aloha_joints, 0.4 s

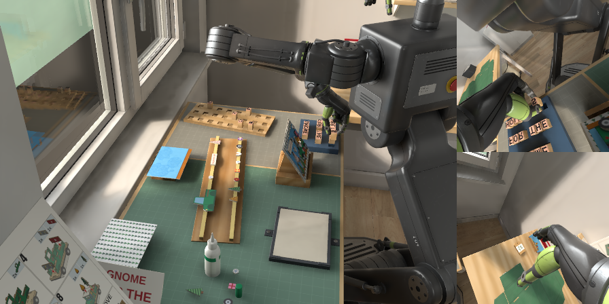R joints 105 54 -71 117 -101 97 -119, 448 -204 364, 0 0 -100, 100 0 0, 96, tips 15 -12 123, 21 106 124, 4 106 125, -13 107 122, -28 104 102. L joints 94 48 -123 138 96 -39 -48, 197 94 72, 1 0 -100, 56 83 0, 6, tips 15 -32 124, 16 -60 125, 7 -45 63, -10 -43 56, -22 -42 51. Torso joints 340. Base. Camera -885 923 853, 77 -33 -55, -39 -92 1
[1.635, 0.838, -2.143, 2.416, 1.681, -0.680, -0.832, 0.06, 0.015, -0.032, 0.124, 0.016, -0.060, 0.125, 0.007, -0.045, 0.063, -0.010, -0.043, 0.056, -0.022, -0.042, 0.051, 1.838, 0.935, -1.234, 2.045, -1.756, 1.695, -2.081, 1.00, 0.015, -0.012, 0.123, 0.021, 0.106, 0.124, 0.004, 0.106, 0.125, -0.013, 0.107, 0.122, -0.028, 0.104, 0.102, 0.340, 0.000, 0.000, 0.000]

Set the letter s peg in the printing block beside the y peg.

[1.628, 0.840, -2.146, 2.410, 1.678, -0.679, -0.839, 0.00, 0.017, -0.042, 0.121, 0.017, -0.049, 0.121, 0.006, -0.045, 0.063, -0.010, -0.043, 0.056, -0.021, -0.041, 0.052, 1.838, 0.935, -1.234, 2.045, -1.756, 1.695, -2.081, 1.00, 0.015, -0.012, 0.123, 0.021, 0.106, 0.124, 0.004, 0.106, 0.125, -0.013, 0.107, 0.122, -0.028, 0.104, 0.102, 0.340, 0.000, 0.000, 0.000]
